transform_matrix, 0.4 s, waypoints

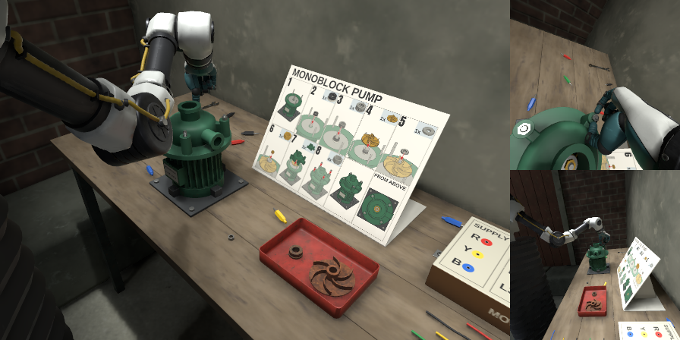R 570 -391 193, -10 0 -100, 99 3 -10, 8, tips 19 30 106, 19 64 108, 7 43 69, -10 41 60, -21 39 55. Base. Camera -315 -438 592, 82 -9 -57, -12 -99 -1
matrix: -0.030 0.995 -0.098 0.570 1.000 0.031 0.004 -0.391 0.007 -0.098 -0.995 0.193; gripper: 0.008; thumb: 0.019 0.030 0.106; index: 0.019 0.064 0.108; middle: 0.007 0.043 0.069; ring: -0.010 0.041 0.060; little: -0.021 0.039 0.055
base: 0.000 0.000 0.000

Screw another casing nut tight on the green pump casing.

matrix: -0.651 0.754 -0.087 0.572 0.757 0.654 0.007 -0.390 0.063 -0.062 -0.996 0.194; gripper: 0.003; thumb: 0.018 0.034 0.106; index: 0.018 0.060 0.108; middle: 0.006 0.043 0.075; ring: -0.010 0.040 0.066; little: -0.021 0.039 0.060
